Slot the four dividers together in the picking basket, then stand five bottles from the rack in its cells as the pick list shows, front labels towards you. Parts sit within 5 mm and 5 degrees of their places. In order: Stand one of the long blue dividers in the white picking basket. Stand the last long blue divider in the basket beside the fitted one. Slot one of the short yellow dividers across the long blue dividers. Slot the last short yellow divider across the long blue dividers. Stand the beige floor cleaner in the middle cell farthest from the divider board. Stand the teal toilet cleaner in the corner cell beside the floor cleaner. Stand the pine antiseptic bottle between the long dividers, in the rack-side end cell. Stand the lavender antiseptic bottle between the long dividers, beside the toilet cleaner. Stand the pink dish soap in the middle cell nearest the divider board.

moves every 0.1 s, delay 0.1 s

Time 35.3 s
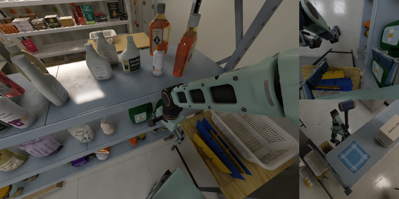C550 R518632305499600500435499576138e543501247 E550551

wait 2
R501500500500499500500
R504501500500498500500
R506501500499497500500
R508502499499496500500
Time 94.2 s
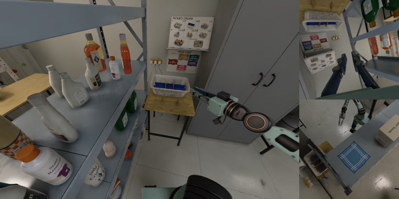C540 R560583368459517590409500458020e611569224 E500540

B438497515
B443497514
B447497513
B451498512
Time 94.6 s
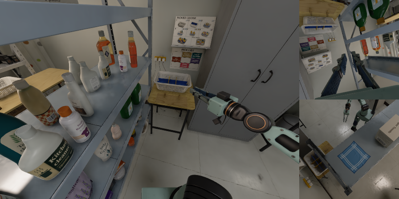C540 R560583368459518590409500458020e611568220 E500540

B456498510
B461498509
B467498508
B474499507
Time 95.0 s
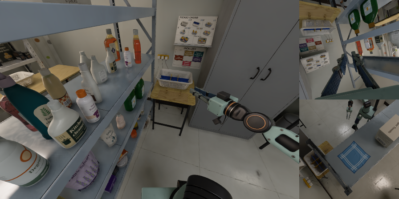C540 R560583368459517590409500459020e611568222 E500540

B480499505
B486500503
B493500502
B496501504
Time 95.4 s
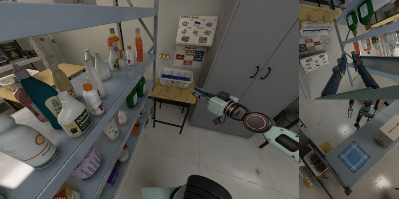C540 R559583368459517590409500458020e611568221 E500540

B493505513
B485510527
B477515542
B470518554
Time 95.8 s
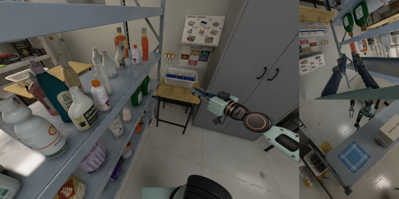C540 R559583368459518589409500458020e612569220 E500540

B464521563
B460523570
B459524572
B461523571
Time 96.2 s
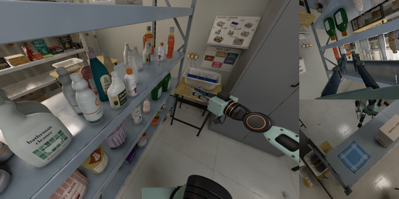C540 R560583368459518590409500458020e612569221 E500540

B463522567
B466520561
B471518553
B478514540
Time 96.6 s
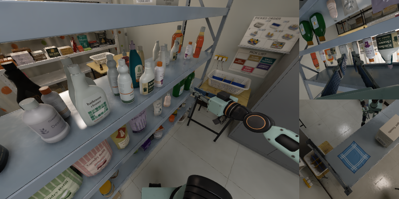C540 R560583368459518590409501459020e612568221 E500540

R501501501500500500500 B485510527
B493504512
hold
hold
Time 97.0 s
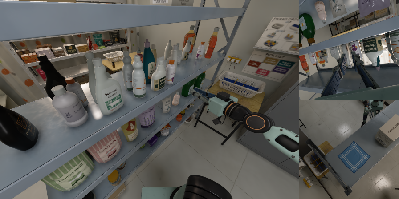C540 R560583368460517590409501459020e611568221 E500540

hold
hold
hold
R499495501499501500540
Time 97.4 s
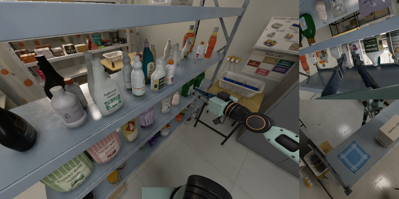C540 R559583368459517590409501459020e611568220 E500540

R497489502499502500540
R494479503497503499539
R492469504496504498500
R489460506495505498500
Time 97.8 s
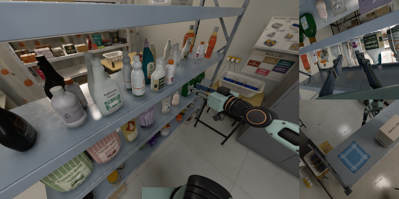C540 R557575370464522591407500463058e605552221 E500540

R487456508495506498500
R485457512495506499500
R483463517497504499500
R481470525500501500500
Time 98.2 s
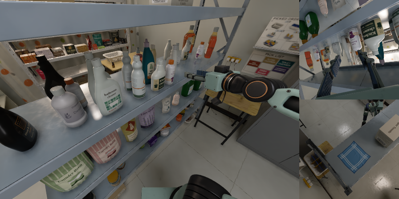C540 R552558374471529591405500470061e592533223 E500540

R478477532502499501500
R477483538503498501500
R475486541504497502500
R475488541505497502500
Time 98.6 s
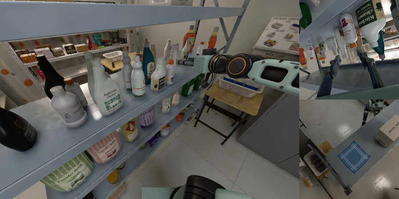C540 R541548391469527591405499468061e586520242 E500540

R476488541505497502500
R476488542505497502500
R476488542504497501500
R476488542504497501500
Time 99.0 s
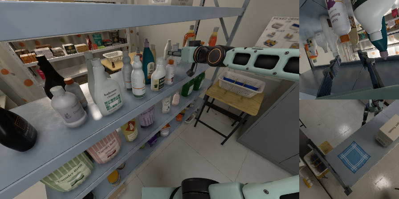C540 R531543407464520591407499464061e584518257 E500540

R476489542504497502500
R476489542505497502500
R476489543505497501500
R476490543504498501500
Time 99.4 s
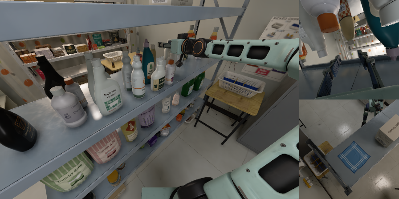C540 R520537425459514590409499458061e582519278 E500540

R476490542504498502500
R475490542504497502500
R477493541503498501500
R481503533500501499500
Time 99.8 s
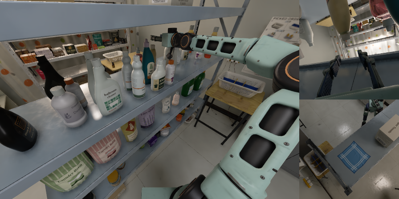C540 R509532443454508589411499454061e577525298 E500540

R484512521498504498500
R490516509496506498500
R496517502495506498500
R501511499497504498500
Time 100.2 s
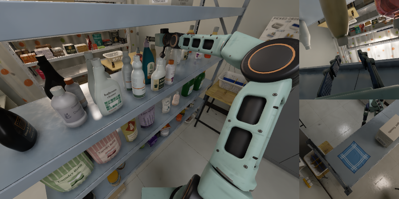C540 R503536451459512590409500459061e566524306 E500540

hold
hold
hold
hold
R500501501
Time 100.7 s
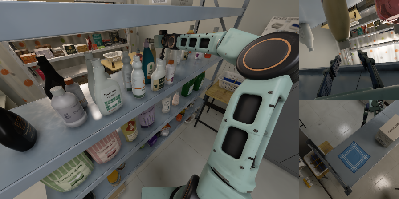C540 R503537451461514591408500461061e561521305 E500540

R500502501
R500505500
R501510500
R502516500
R501520501
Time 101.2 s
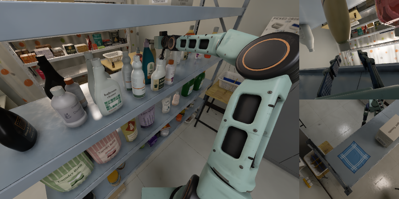C540 R503541451462514591408500461061e561521306 E500540

R500521501
R499518502499500500500
R499512503
R499505503
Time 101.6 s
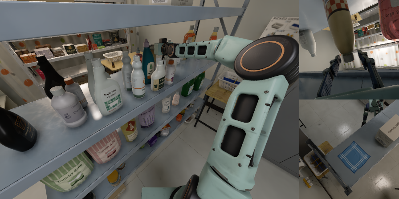C540 R503548451462515591408500461061e562523307 E500540

hold
hold
R500499499500500500460
R500500500500500500460
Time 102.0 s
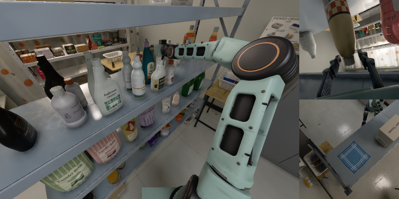C540 R503550452462515591408500461061e562523308 E500540

R500500500500500500460
R500500500500500500460
R500500500500500500460
R500501500500500500463
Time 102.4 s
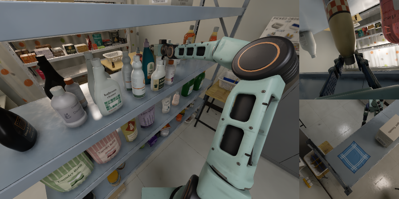C540 R503549452462514591408500461036e561523308 E500540

hold
R500504500
hold
hold
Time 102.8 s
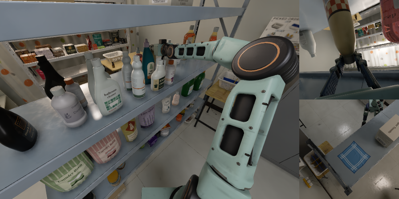C540 R503549452462514591408500461031e561523308 E500540

R500500500
R501495501498500500500
R504484505498501500500
R508473508500503500500
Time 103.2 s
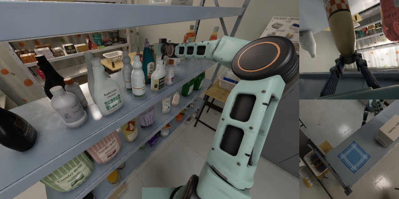C540 R504548453462516591408499461031e561523308 E500540

R514472511501503500500
R521478513
R530486515
R535492514
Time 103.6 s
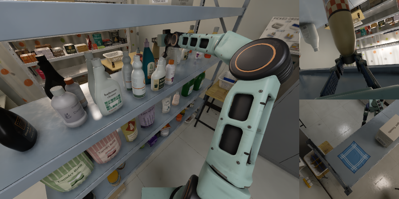C540 R511538458465516592407500464031e561524309 E500540

R535495514
R535495514
R535495514
R535496513
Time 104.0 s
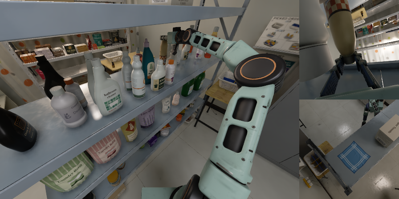C540 R526536465464516592407500464031e571534314 E500540

R535497509
R534496504
R531495494
R528496484
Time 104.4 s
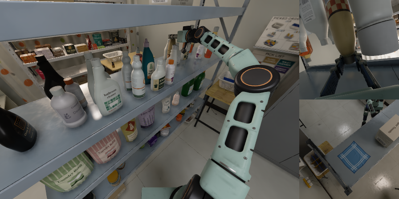C540 R541535468464516592407500464031e577543318 E500540

R527495476500501501500
R527495472
R526495472500501500500
R526496473
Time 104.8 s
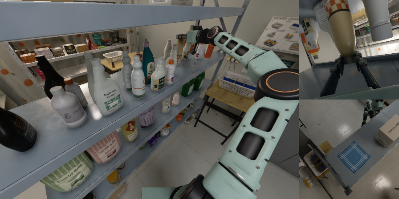C540 R553534458466515593406499465031e586541309 E500540

R526496473
R527497472500500500500
R527497472
R526496473500501500500
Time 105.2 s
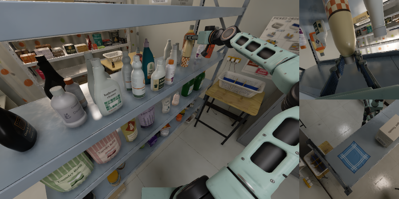C540 R566533445467515593406500466031e596540293 E500540

R526496473e518506474
R526496473e517508475
R527497473
R525497472501500500500
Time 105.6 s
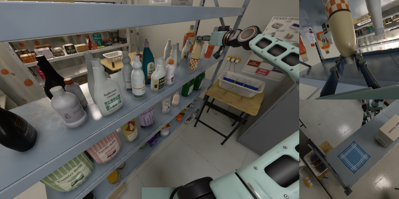C540 R576532435468516593405500467031e602541285 E500540

R519498469
R511499465
R498500459500499500500
R488502454500498500500
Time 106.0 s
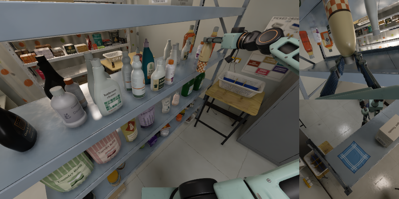C540 R583532418468515594405500468031e607542266 E500540

R483508455500497500500
R482517458500497500500
R483527464500497500500
R484534468500497500500
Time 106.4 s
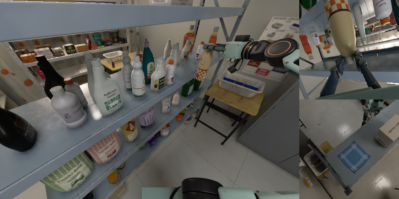C540 R576540400465515593406500465031e609544248 E500540

R484539471499497500500
R484541471
R485540470499498500500
R485541470500497500500
